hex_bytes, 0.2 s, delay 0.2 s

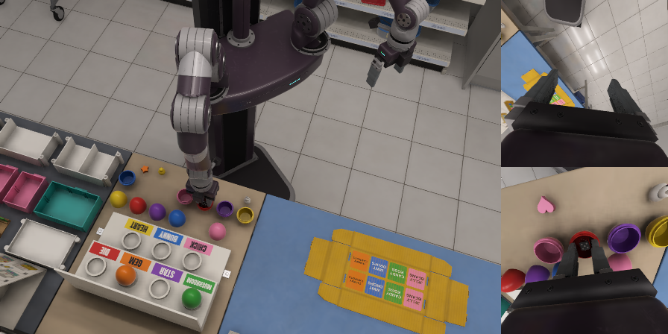R -114 1358 640, 0 100 1, 95 0 -31, 28. L 419 981 872, 0 100 0, 85 0 52, 94. Base. Camera 1405, 3 87 49, 100 -3 0

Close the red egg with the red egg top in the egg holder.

7E47B47518028037E3473800800800800800800000800800800
